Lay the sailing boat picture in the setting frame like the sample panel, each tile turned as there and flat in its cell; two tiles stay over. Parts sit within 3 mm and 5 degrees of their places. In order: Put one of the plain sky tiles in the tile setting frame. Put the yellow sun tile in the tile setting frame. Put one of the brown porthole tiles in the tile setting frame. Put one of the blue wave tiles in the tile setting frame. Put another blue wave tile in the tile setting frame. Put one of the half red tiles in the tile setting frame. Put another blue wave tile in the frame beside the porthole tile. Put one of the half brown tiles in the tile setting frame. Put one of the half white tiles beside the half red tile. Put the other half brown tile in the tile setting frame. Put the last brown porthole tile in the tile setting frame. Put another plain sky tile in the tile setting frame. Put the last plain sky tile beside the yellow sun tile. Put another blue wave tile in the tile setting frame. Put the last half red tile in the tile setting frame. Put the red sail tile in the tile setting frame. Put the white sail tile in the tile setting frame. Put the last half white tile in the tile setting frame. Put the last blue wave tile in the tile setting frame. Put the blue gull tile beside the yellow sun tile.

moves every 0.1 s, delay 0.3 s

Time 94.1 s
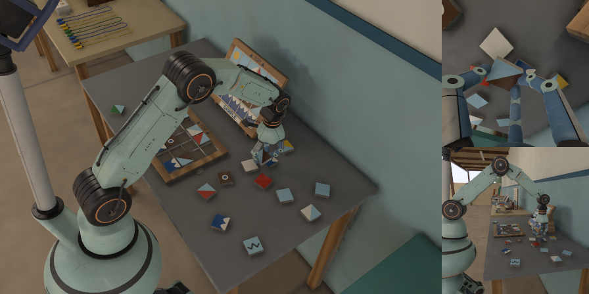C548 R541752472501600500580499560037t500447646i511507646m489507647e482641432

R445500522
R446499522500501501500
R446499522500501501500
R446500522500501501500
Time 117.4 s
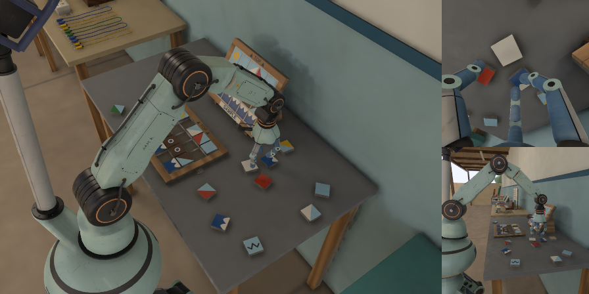C548 R542752469501600500559499581050t500436647i515508646m485509647e482640431

R554502475500488499500
R552504477500488499500
R548507479499489499500
R541509482499491499500
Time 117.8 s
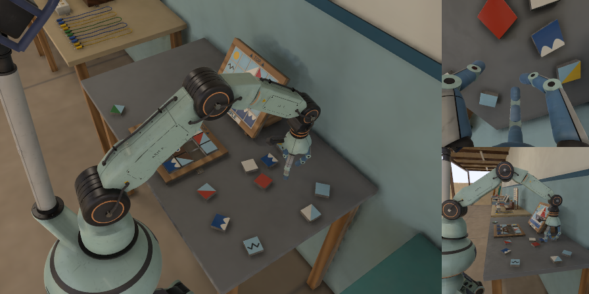C548 R567752458500600500542500591050t500436647i515508646m485509647e495651426

R526510488500494499500
R512509494
R505505498500499499500
hold
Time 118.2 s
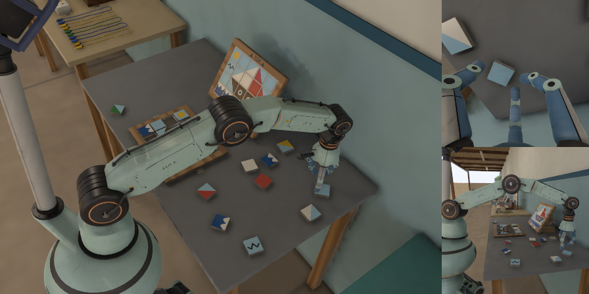C548 R588754448500600499527501596050t500436647i515508646m485509647e508670422

hold
hold
R500504502
R500508504501501501500
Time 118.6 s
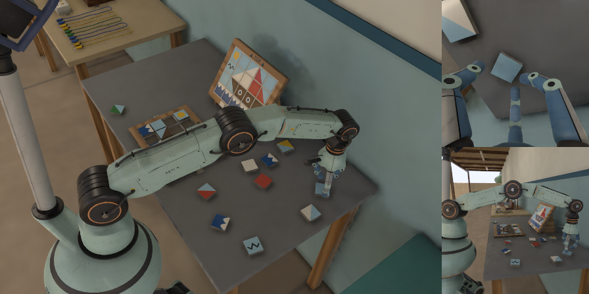C548 R591757446501600499524500597050t500436647i515508646m485509647e510675421

R501512503
R501513501
R500511501
R500508500
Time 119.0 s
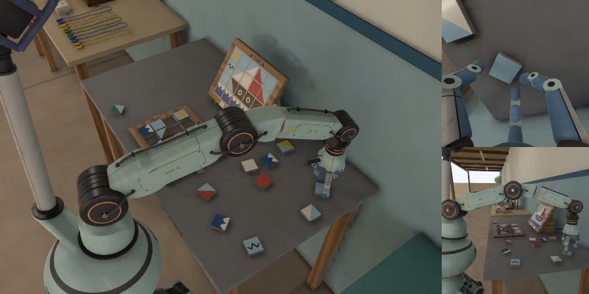C548 R591758447500600500525500597050t500436647i515508646m485509647e510677421

R500504500
hold
hold
Rt500511500i497498500m503498500
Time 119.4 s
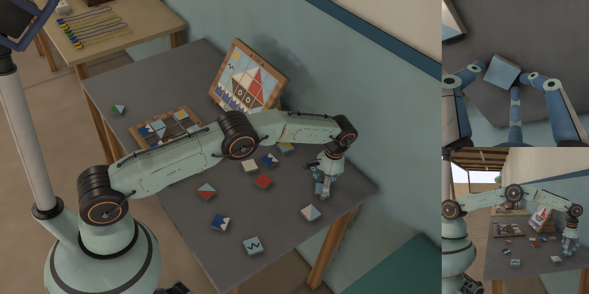C548 R591763448500600500525500597050t500436647i515508646m485509647e511680421

hold
hold
Rt500505500
Rt500506500i498499500m502499500
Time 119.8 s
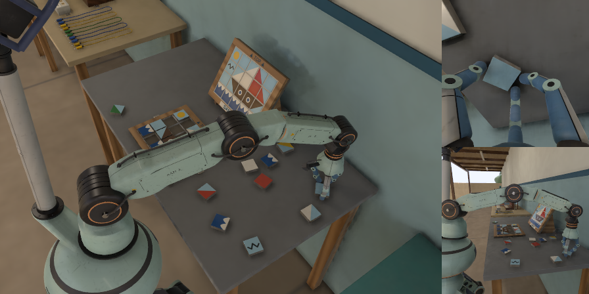C548 R591764448500600500525500597044t500442647i514508647m486508647e511680421

Rt500508500i497499500m503498500
Rt500508499i496498499m504497499
Rt500508499i496496498m504496498
Ri496495497m504494496
Ri496494497m504493496
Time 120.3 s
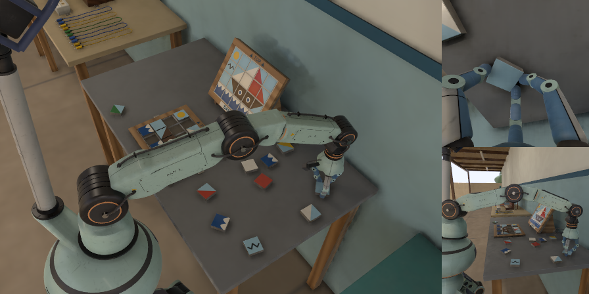C548 R591764448500600500525500597039t500448647i512508647m488508648e511680421

hold
hold
R500490500
R500480500
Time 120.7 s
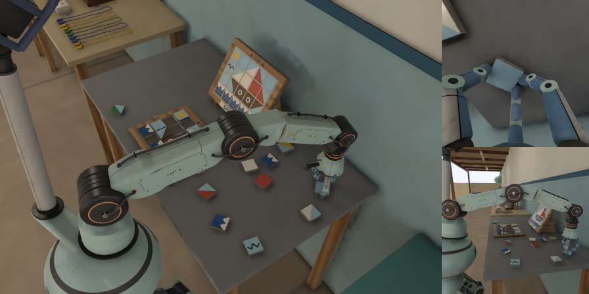C548 R591764448500600500525500597037t500448646i511507647m489507647e511680421

R497478502500501500500
R491482505
R479485513500504500500
R467488521499506500500
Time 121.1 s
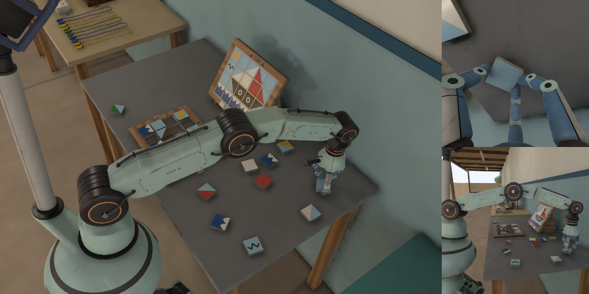C548 R591758448500600500525499597037t500447646i511507647m489507646e511678421

R458492527499507500500
R453496530500509501500
R452498531500509501500
R451499531500509500500
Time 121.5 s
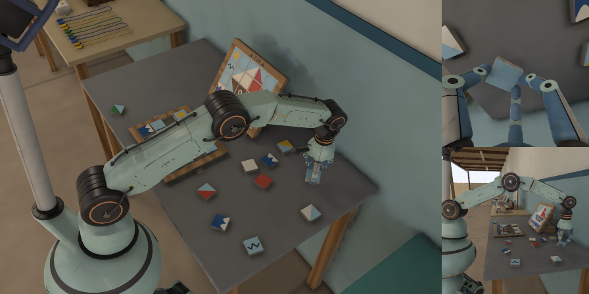C548 R580752455501600500532500595037t500447646i511507647m489507646e504665424

R451500531500509500500
R451499531500509501500
R453499531500509501500
R453500531500508501500
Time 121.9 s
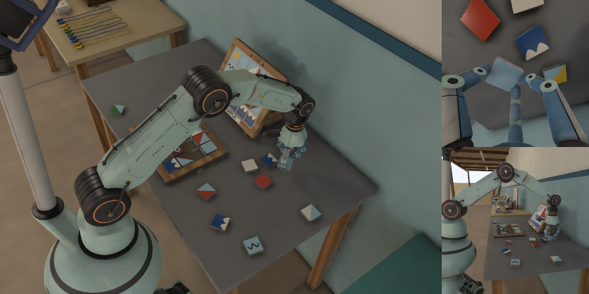C548 R559752469501600500545500589037t500447646i511507647m489507646e492651431

R451500531500508501500
R452499531501509500500
R451499531501509500500
R452500531500509501500
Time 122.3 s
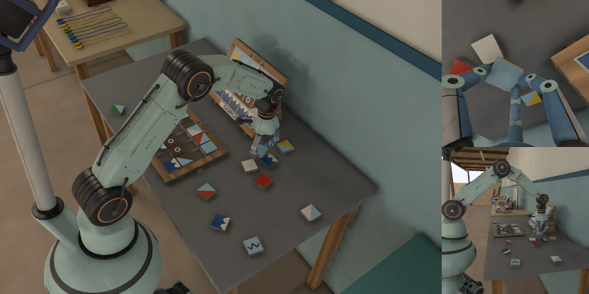C548 R537752482501600499556500583037t500447646i511507647m489507646e481643436

R452500531500509501500
R452500531500509501500
R451499532500509501500
R452500531500508501500
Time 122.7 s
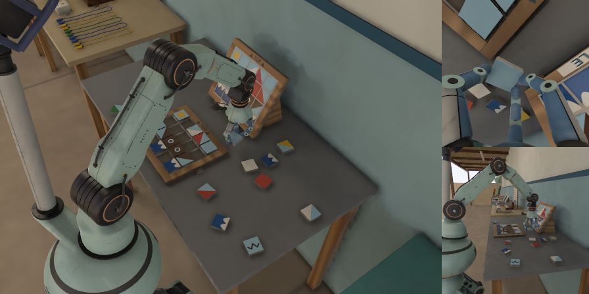C548 R516752496501600499567500574037t500447646i511507647m489507646e471639442

R452501531501508500500
R453501530501509500500
R457502527500508501500
R464503523500507501500
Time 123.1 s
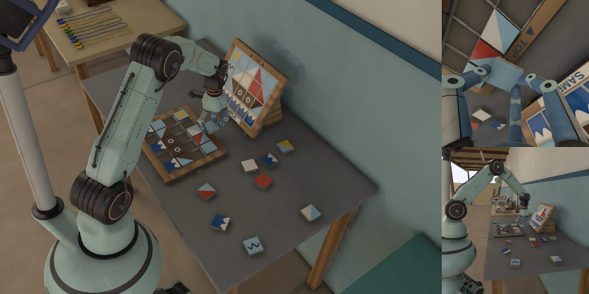C548 R494752510501600499577500564037t500447646i511507647m489507646e461639448

R477504515
R488503508501502500500
hold
R500501500
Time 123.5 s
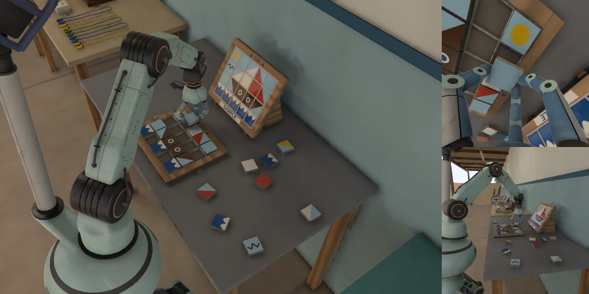C548 R477753521501600499584500555037t500447646i511507647m489507646e454641454

hold
R500500500
R500500500
R500503499500500501500
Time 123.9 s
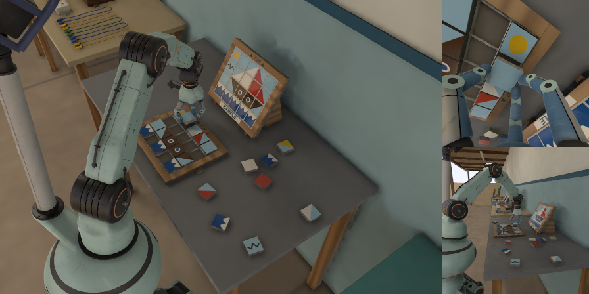C548 R475754522501600500584500554037t500447646i511507647m489507646e452641455

R500507499
R500510499501500501500
R500511499
R500509499
R500506500
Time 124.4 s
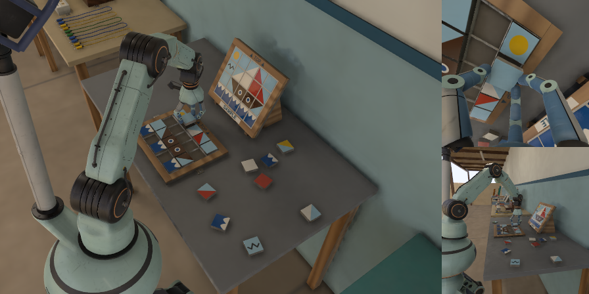C548 R475756522500600499584500554037t500447646i511507647m489507646e453642456

R500503500
hold
hold
Rt500488500i504503500m496502500
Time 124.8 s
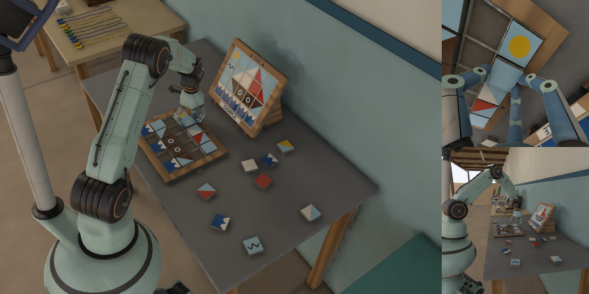C548 R475760522499600500584500554037t500447646i511507647m489507646e453644457

Rt500482499i507504500m493504500
Rt500478496i508505499m492505499
Rt500490498i503502500m496502500
Rt500503501i499499501m501499501
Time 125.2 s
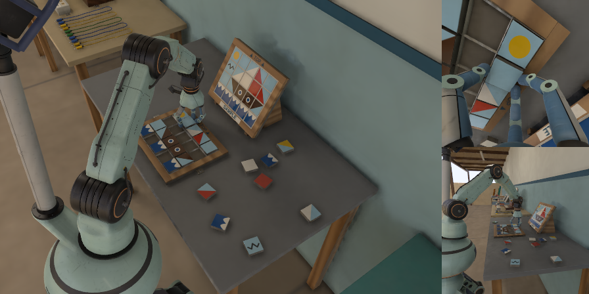C548 R475760522499600500584500554042t500442647i512508646m488507646e453644457

Rt500509503i498498501
Rt500508502i498498500
Rm502499500
hold
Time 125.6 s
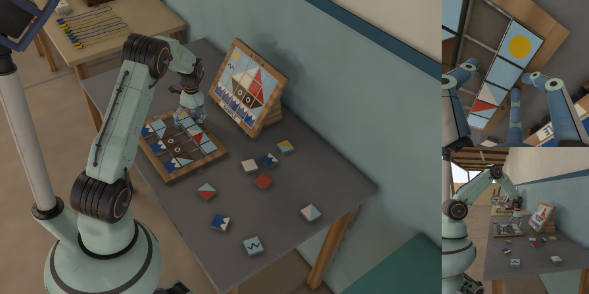C548 R475760522499600500584500554057t500430645i517510647m483510647e453644457

hold
R501489501
R502478501
R503481497
R506490492
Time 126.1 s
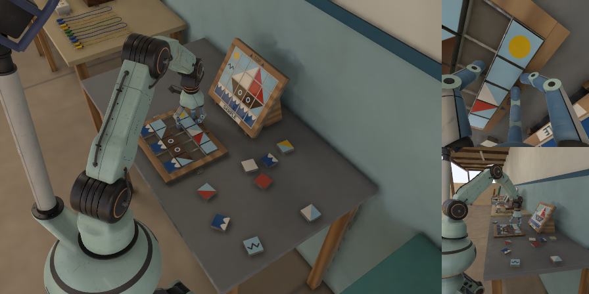C548 R475760522499600500584500554050t500436647i515509647m485509647e453644457

R518495483
R530496474
R539498467499499500500
R544499465
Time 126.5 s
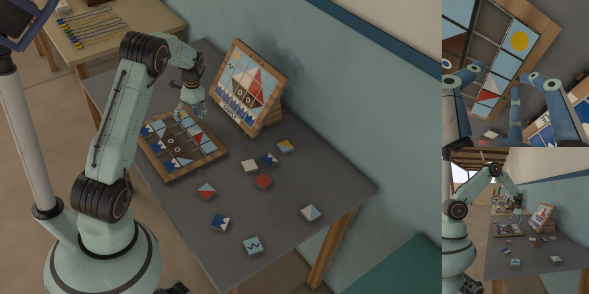C548 R476753520499600501584500554050t500436647i515509647m485509647e453640453

R548500465
R549500467499499499500
R550500468
R550500470500499499500
